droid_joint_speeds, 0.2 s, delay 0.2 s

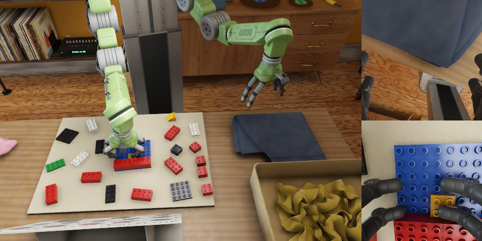R joints -1 -3 48 55 115 149 37, 466 -208 29, -23 -8 -97, 12 99 -11, 41, tips 18 -29 131, 18 28 131, -18 27 128, -18 -29 130. L joints 21 -30 86 58 118 150 -161, 426 327 144, 0 0 -100, 20 -98 0, 126, tips 18 74 147, 18 -74 147, -18 -74 147, -18 74 147. Torso joints 731. Base. Camera 1138 -145 824, -69 15 -71, 24 97 -2

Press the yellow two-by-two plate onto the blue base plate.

[-0.01, 0.03, -0.05, 0.00, 0.04, -0.04, 0.04, 0.67, 0.000, 0.000, 0.000, 0.000, 0.000, 0.000, 0.000, 0.009, 0.009, 0.000, 0.000, 0.000, 0.00, 0.00, 0.00, -0.01, 0.00, 0.00, 0.00, 0.00, 0.000, 0.000, 0.000, 0.000, 0.000, 0.000, 0.000, 0.000, 0.000, 0.000, 0.000, 0.000, -0.002, -0.002, 0.000, 0.00]
